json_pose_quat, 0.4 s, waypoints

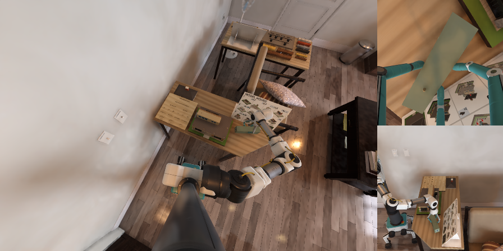R 550 -473 74, 0 0 -100, 99 15 0, 62, tips 0 -43 199, 29 18 199, -29 18 199. Base. Camera 31 -1 1213, 35 8 -93, 20 -98 -1
{"arm": {"position": [0.550, -0.473, 0.074], "rotation": [0.000, 0.653, 0.758, 0.001], "gripper": 0.062, "thumb": [0.000, -0.043, 0.199], "index": [0.029, 0.018, 0.199], "middle": [-0.029, 0.018, 0.199]}, "base": [0.000, 0.000, 0.000]}

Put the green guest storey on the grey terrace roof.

{"arm": {"position": [0.558, -0.440, 0.187], "rotation": [-0.005, 0.665, 0.747, -0.005], "gripper": 0.047, "thumb": [0.000, -0.029, 0.197], "index": [0.028, 0.009, 0.198], "middle": [-0.027, 0.008, 0.198]}}
